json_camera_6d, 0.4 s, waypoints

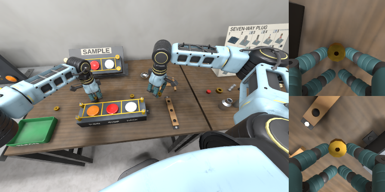R 63 -23 561, 0 60 80, -62 62 -47, 20, tips 18 -17 131, 19 19 131, -19 9 128, -19 -7 128. L -271 7 626, 1 60 80, -40 -73 55, 21, tips 18 18 131, 19 -19 131, -19 -10 128, -19 10 128. Base. Camera 529, 0 -59 -80
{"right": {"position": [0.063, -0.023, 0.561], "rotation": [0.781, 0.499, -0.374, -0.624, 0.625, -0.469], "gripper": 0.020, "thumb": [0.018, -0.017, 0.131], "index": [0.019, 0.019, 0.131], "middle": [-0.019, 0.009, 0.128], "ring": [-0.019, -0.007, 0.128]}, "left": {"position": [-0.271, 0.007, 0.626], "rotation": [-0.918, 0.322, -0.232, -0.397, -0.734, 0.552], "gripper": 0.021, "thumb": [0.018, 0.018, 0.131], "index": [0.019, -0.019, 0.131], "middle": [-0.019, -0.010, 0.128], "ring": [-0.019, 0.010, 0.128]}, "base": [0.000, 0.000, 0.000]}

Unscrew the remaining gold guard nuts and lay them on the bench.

{"right": {"position": [0.067, 0.013, 0.619], "rotation": [-0.102, 0.801, -0.591, -0.995, -0.081, 0.062], "gripper": 0.005, "thumb": [0.018, -0.011, 0.129], "index": [0.018, 0.009, 0.128], "middle": [-0.019, 0.008, 0.127], "ring": [-0.019, -0.007, 0.127]}, "left": {"position": [-0.271, 0.011, 0.632], "rotation": [-0.929, 0.302, -0.215, -0.370, -0.748, 0.551], "gripper": 0.005, "thumb": [0.018, 0.014, 0.130], "index": [0.017, -0.014, 0.130], "middle": [-0.019, -0.014, 0.130], "ring": [-0.019, 0.014, 0.129]}, "base": [0.000, 0.000, 0.000]}
